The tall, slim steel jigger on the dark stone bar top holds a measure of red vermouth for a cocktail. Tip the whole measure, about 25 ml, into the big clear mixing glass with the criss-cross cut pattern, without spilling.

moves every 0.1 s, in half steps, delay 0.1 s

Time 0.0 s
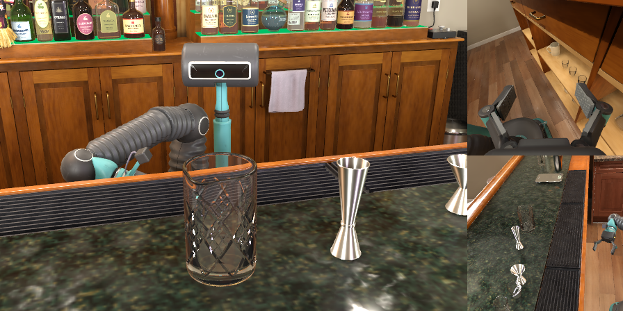C521 R475626497592538492485516402096e470607585

hold
R500496500
R500482500e500482500
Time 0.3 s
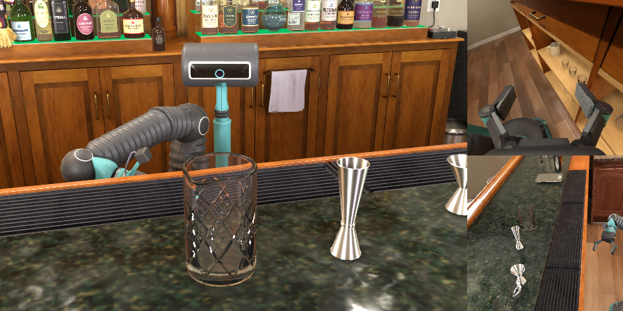C521 R475626497592538492485516402096e470607585

R500466500e500464500
R500454500e500456500
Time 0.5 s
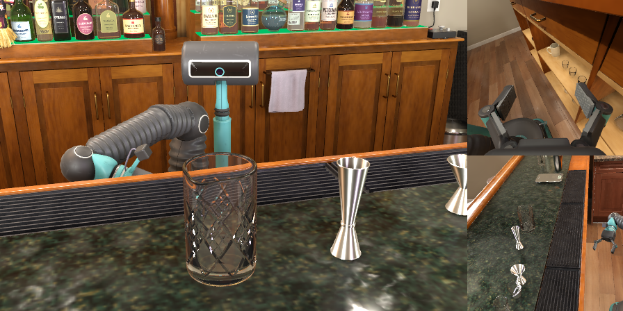C521 R475623497592538492485516402096e470606585

R500450500e500458500
R500452500e500458500
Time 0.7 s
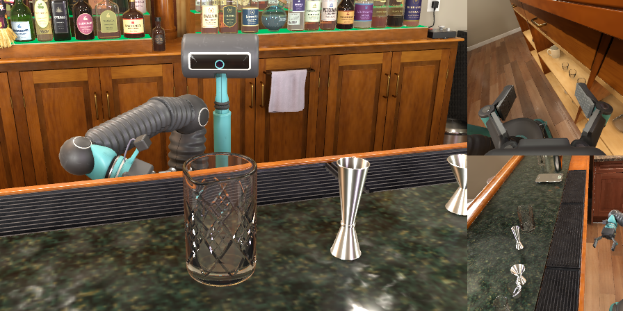C521 R475618497592538492485516402096e470601585

R500456500e500458500
R500458500e500458500
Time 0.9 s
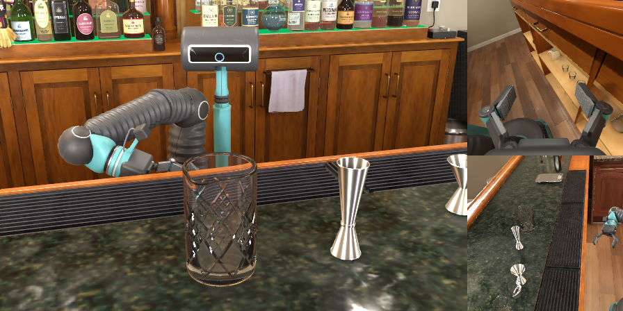C521 R475613497592538492485516402096e470596585

R500458500e500458500
R500462500e500458500
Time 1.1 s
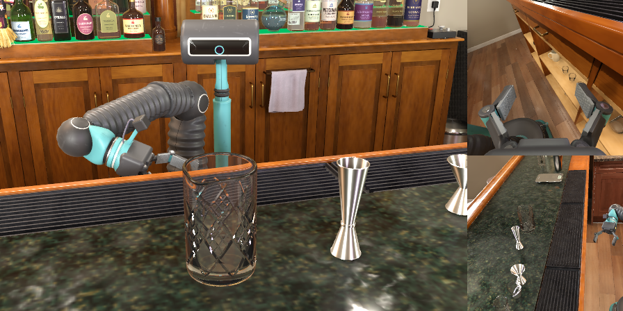C521 R475608497592538492485516402096e470592585

R500474500e500462500
hold
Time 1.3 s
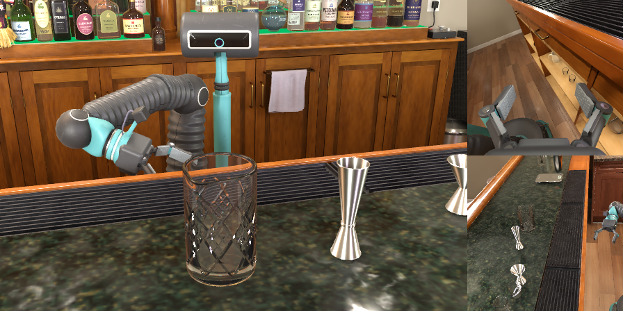C521 R475605497592538492485516402096e470587585

hold
hold
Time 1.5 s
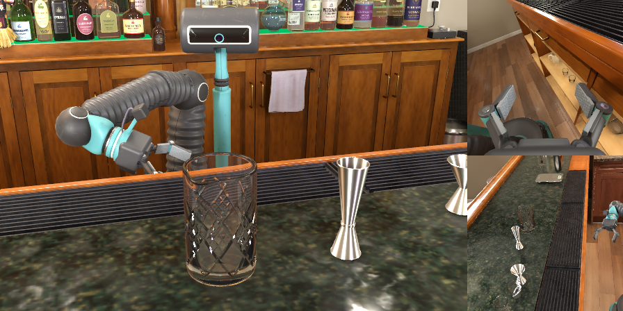C521 R475604497592538492485516402096e470584585

hold
hold
R501498502495496504476
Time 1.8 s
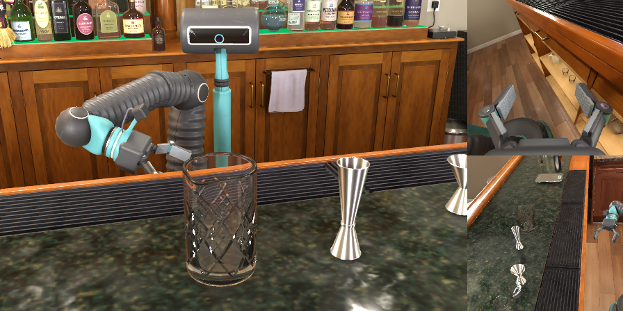C521 R475604497592538492485516402096e470585585

R504496505487492511500
R510492511476486519500
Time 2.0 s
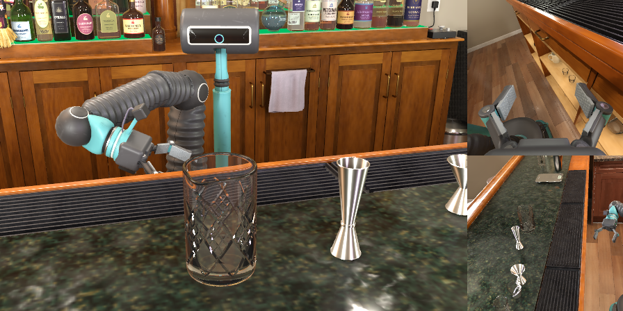C521 R475604497592539493486515402096e470585585

R512488514465478528500
R514484515458468536500
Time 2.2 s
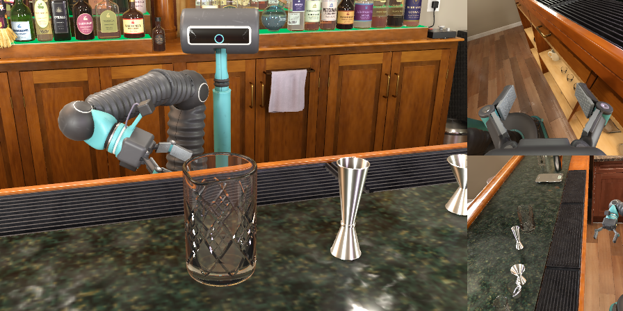C521 R476603498590544494490506401096e470585586

R513480514454460538500
R512478510454454538500
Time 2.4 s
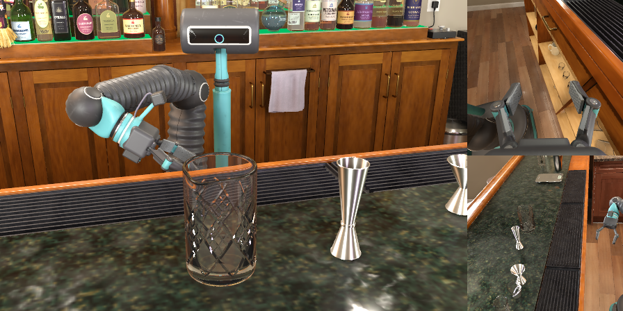C521 R478602500584555496502489401072e470585588

R510476506455452540500
R509474500457450539500
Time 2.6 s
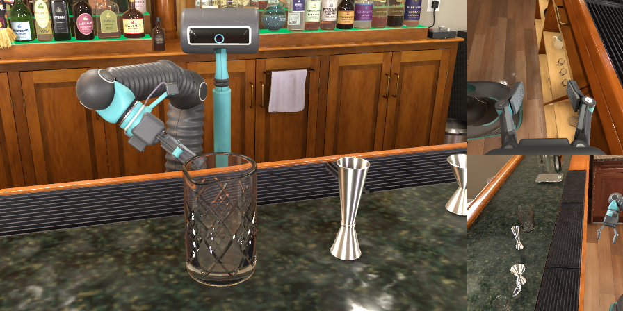C521 R479599501575566499522474406072e468585589

R509472496458448536500
R509472491459446535500
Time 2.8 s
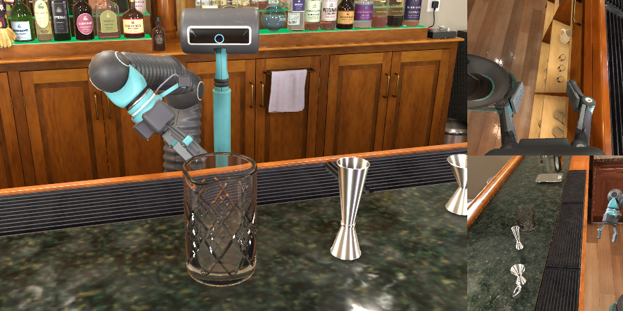C521 R480597501564577500543464417072e466585589

R509472487462444536500
R508472480464442536500
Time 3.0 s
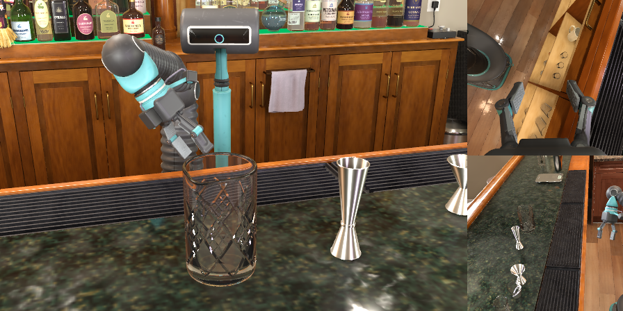C521 R481594500553585500564460434072e463585587

R511470477466442535500
R514470473466442535500
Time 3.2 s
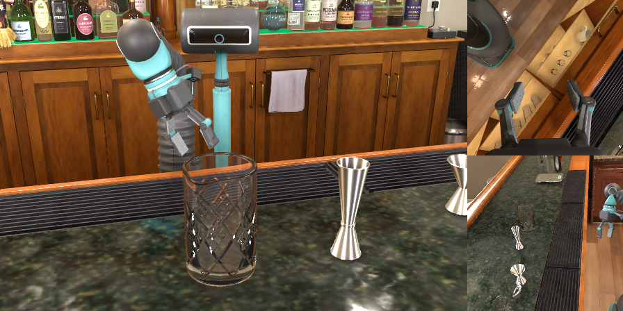C521 R482591498541591498581462456072e461584584

R517472467468442534500
R519472462468440536500
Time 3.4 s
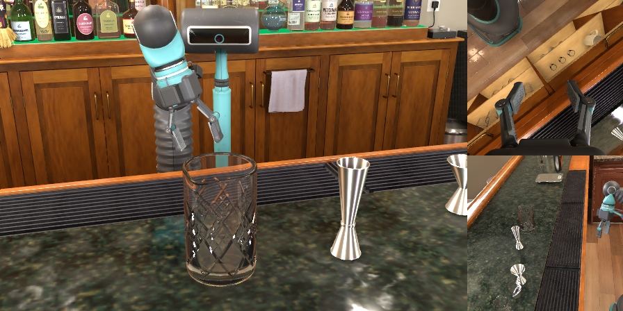C521 R483587495530595494593470479072e460584580

R522470458468440536500
R525472456471440536500
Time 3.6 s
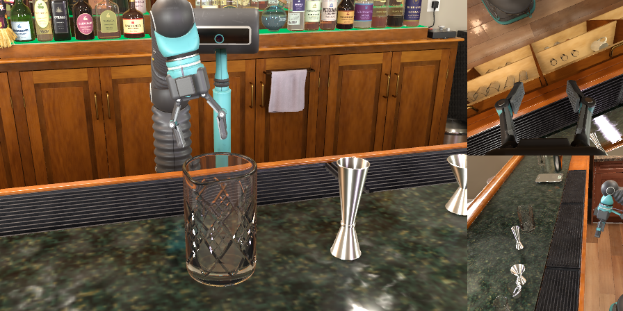C521 R485584491519598488598482504072e459583575

R527474455474440537500
R531476454475440539500
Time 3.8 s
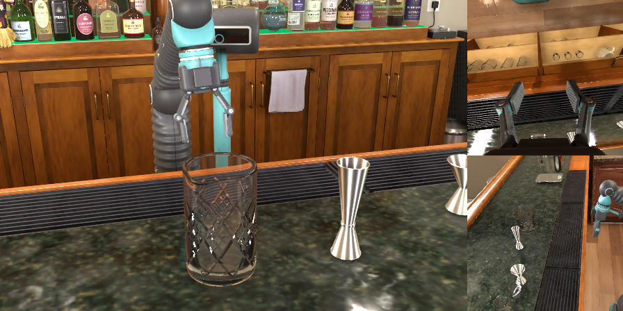C521 R488581487509598480596497528072e460583571

R533476450475440539500
R535476449476440541500
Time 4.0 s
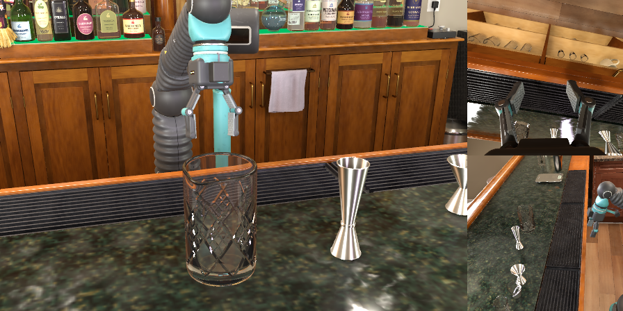C521 R491578482500596472587514548072e462583566

R537478448477442545500
R537480448478442546500
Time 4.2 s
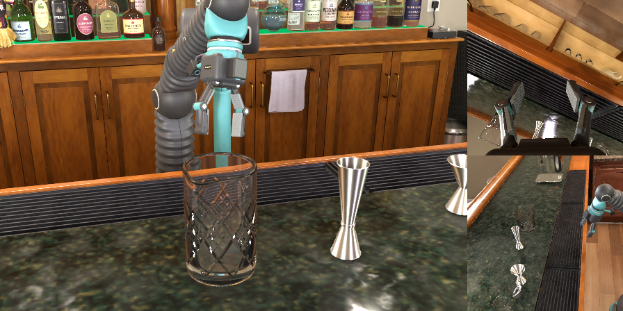C521 R495576476493593463570531564072e464583563

R538482446481442547500
R538482446482444549500
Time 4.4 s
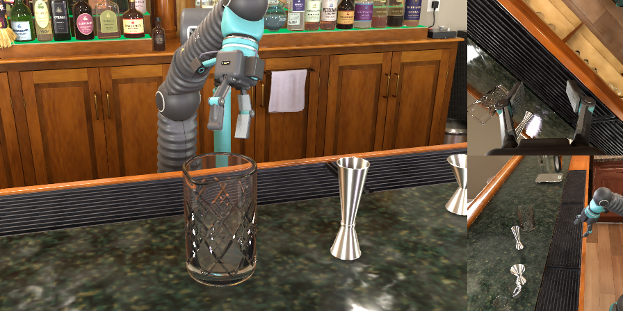C521 R499573470486587454548547574072e467584560

R539484443483444551500
R537484444483446551500
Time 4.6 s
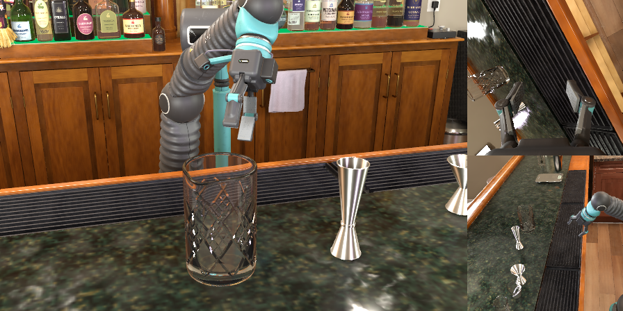C521 R503571464481581445522558578072e469584557

R536486442484446553500
R536488442484448554500
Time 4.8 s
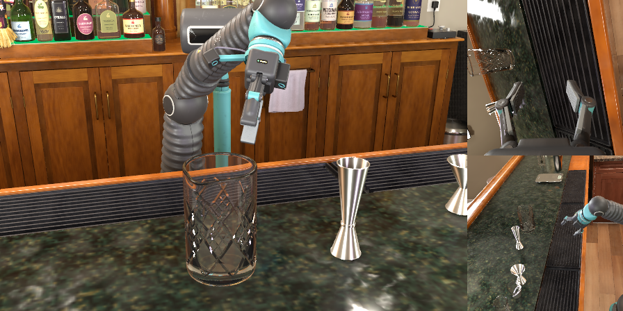C521 R508570458478574436494565576072e471585556

R538490441485448556500
R540494440485450556500
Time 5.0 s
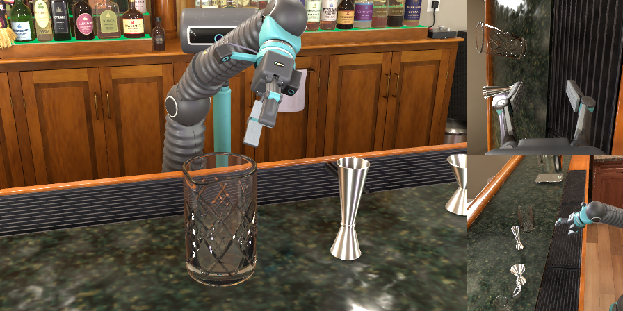C521 R512568452478565428466565569072e473585555

R538494441485450556500
R540498440485450556500
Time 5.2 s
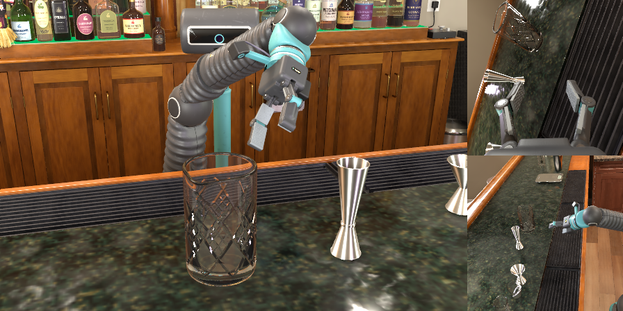C521 R516567446479557420441558557072e474585553

R542500439485450556500
R542502439485450556500
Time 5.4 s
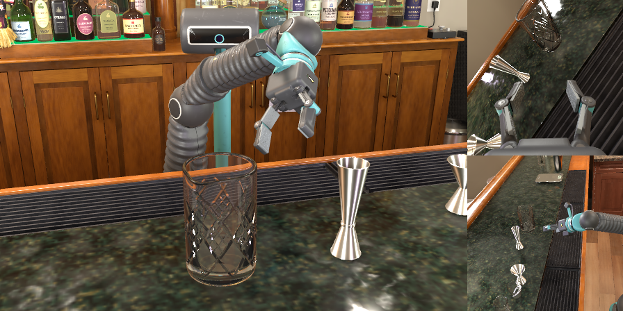C521 R520567439483549414421545541072e475585553

R541504442484452553500
R535504449484458544500
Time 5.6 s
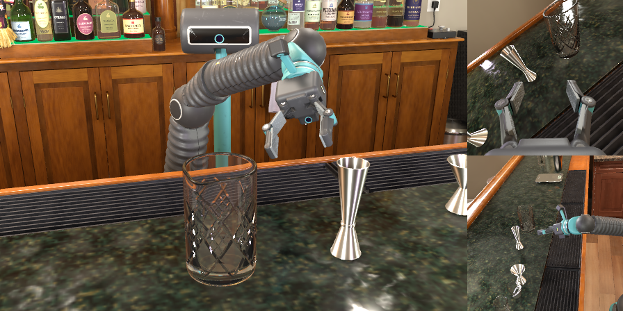C521 R525567433490541409407528523072e475586551

R529502459485466534500
R520500472489476523500
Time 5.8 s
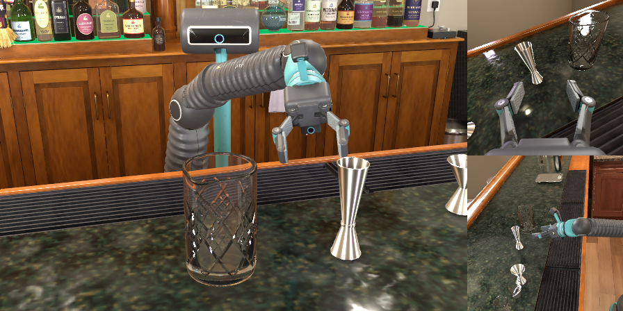C521 R530567427498535406401512507072e475586551

R512502483493484512500
R505500493495492504500
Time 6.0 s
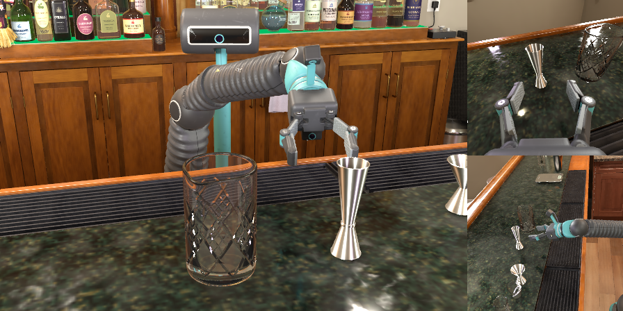C521 R532567424503531405400502497072e475586550

R499500498
hold
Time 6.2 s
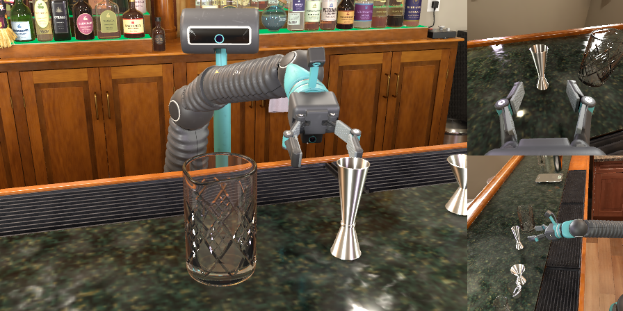C521 R533567423506529405400500494072e475586550

hold
R503506492502500499497
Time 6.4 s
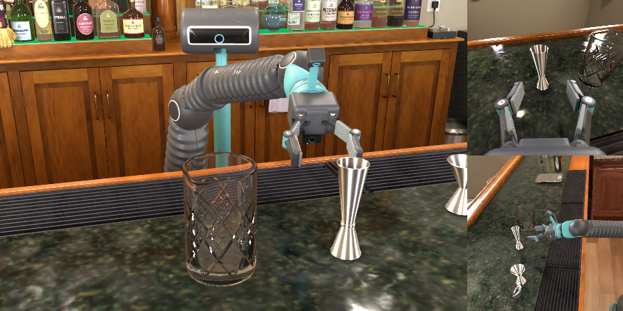C521 R533567423506529404400500494072e475586550

R505514482502500499492
R509526464
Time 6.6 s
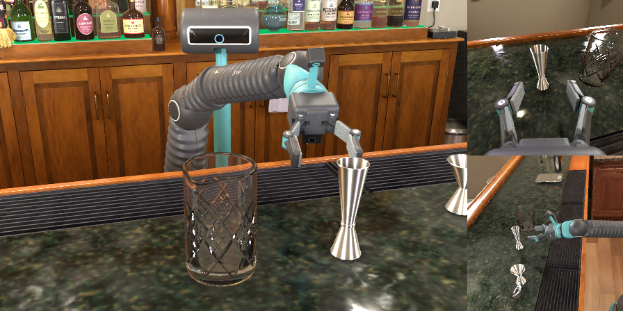C521 R533568423506529405400500493072e475586550

R511532450501498502489
R512540438503498501500
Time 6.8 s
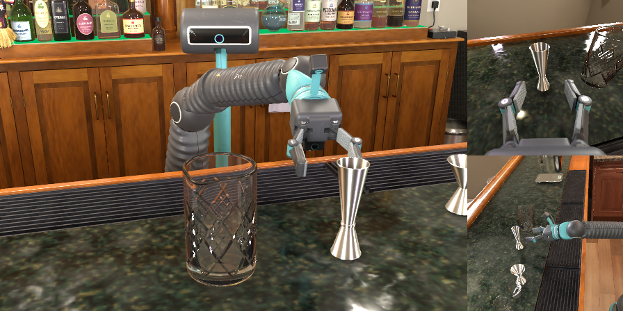C521 R534570419506530405400500494064e477587547

R510540435502500499495
R509534437
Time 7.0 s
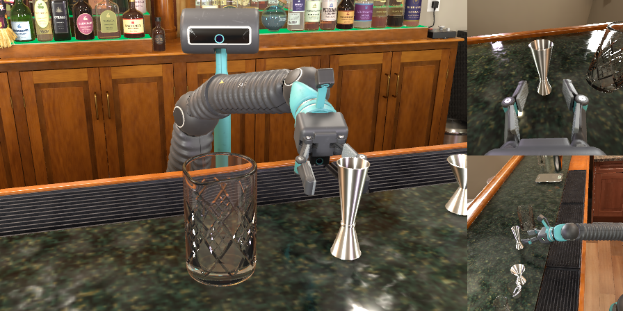C521 R535574413507531405400500493060e479588542

R507528445500500500496
R502518459
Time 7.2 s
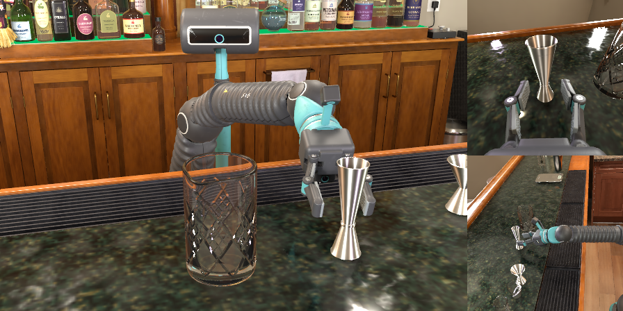C521 R536578406507531405400500493054e482591537

R500510473
R501504488
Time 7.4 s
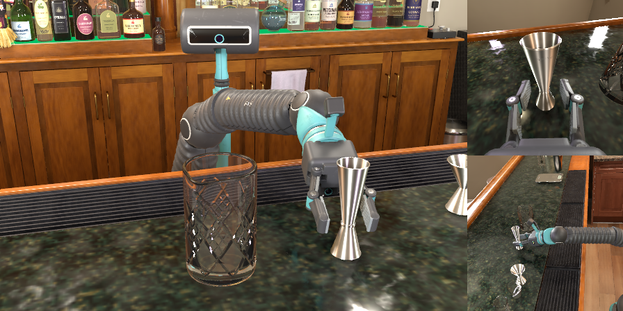C521 R537581401507532405400500493050e483592533

R500502496
hold
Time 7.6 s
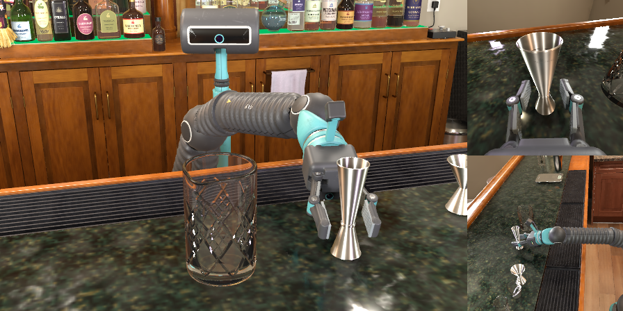C521 R537581399507531405400500493050e484593532

R498498501500500500460
R500500500500500500460
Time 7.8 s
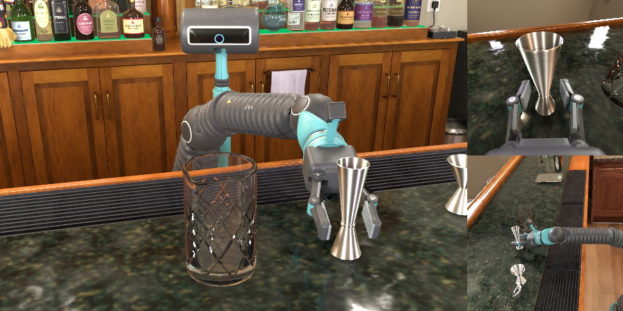C521 R537581399507531405400500493050e484593532

R500500500500500500460
R500500500500500500460
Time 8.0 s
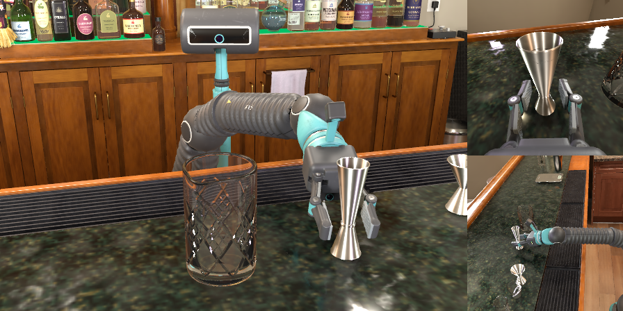C521 R537581399507531405400500493041e484593532

R500498500500500500467
hold
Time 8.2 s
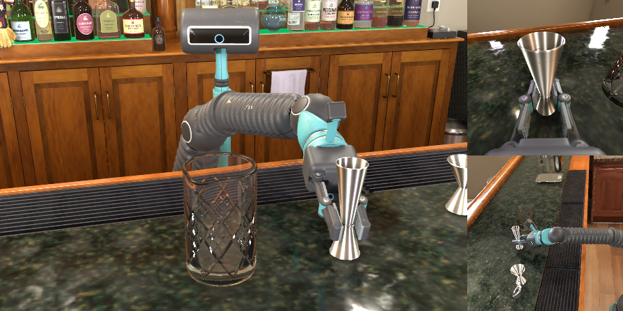C521 R537581399507531405400500493021e484593532

hold
hold
